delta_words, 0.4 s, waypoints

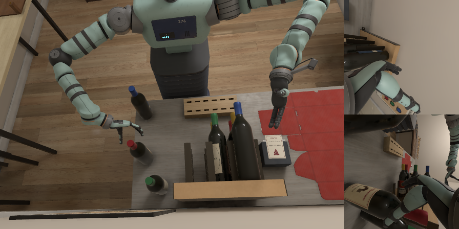R -295 901 281, 26 74 -61, 92 0 39, 81, tips 12 -10 103, 18 89 104, 3 89 105. L 222 580 244, -45 -53 -72, -1 -80 60, 81, tips 12 11 103, 18 -89 104, 3 -89 106. Base. Camera 1140, -11 91 39, 99 12 0

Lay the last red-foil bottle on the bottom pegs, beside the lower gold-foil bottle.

R right 19 down 64 near 43t501499500m500500500 L near 1t500500500i499501500m500500500 B500500500
